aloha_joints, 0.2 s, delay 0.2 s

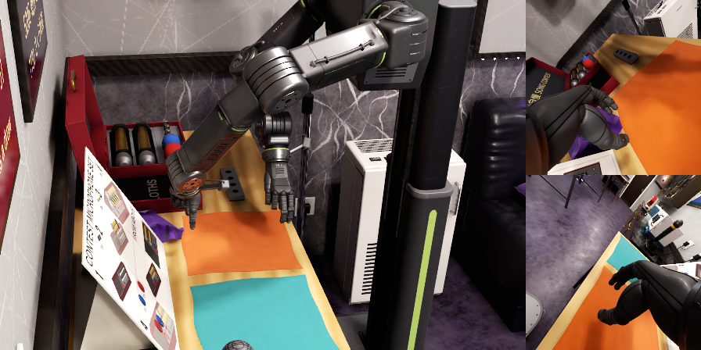R joints 44 13 -94 103 38 -51 9, 277 140 75, 0 0 -100, 5 100 0, 44, tips 12 11 104, 20 67 105, 5 67 105, -8 34 55, -17 33 50. L joints 88 27 -142 77 -8 29 72, 487 129 72, 0 0 -100, 5 100 -1, 44, tips 13 -11 104, 20 -68 106, 5 -68 105, -8 -34 55, -18 -33 50. Torso joints 847. Base. Camera 615 1487 911, -18 -86 -47, -98 19 3
[1.535, 0.477, -2.476, 1.351, -0.146, 0.509, 1.265, 0.54, 0.013, -0.011, 0.104, 0.020, -0.068, 0.106, 0.005, -0.068, 0.105, -0.008, -0.034, 0.055, -0.018, -0.033, 0.050, 0.771, 0.219, -1.649, 1.806, 0.659, -0.889, 0.155, 0.54, 0.012, 0.011, 0.104, 0.020, 0.067, 0.105, 0.005, 0.067, 0.105, -0.008, 0.034, 0.055, -0.017, 0.033, 0.050, 0.847, 0.000, 0.000, 0.000]

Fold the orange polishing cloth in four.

[1.441, 0.461, -2.419, 1.262, -0.191, 0.525, 1.266, 0.55, 0.013, -0.011, 0.104, 0.020, -0.068, 0.106, 0.005, -0.068, 0.105, -0.008, -0.034, 0.055, -0.018, -0.033, 0.050, 0.743, 0.213, -1.668, 1.730, 0.651, -0.824, 0.122, 0.54, 0.012, 0.011, 0.104, 0.020, 0.067, 0.105, 0.005, 0.067, 0.105, -0.008, 0.034, 0.055, -0.018, 0.032, 0.050, 0.847, 0.000, 0.000, -0.001]
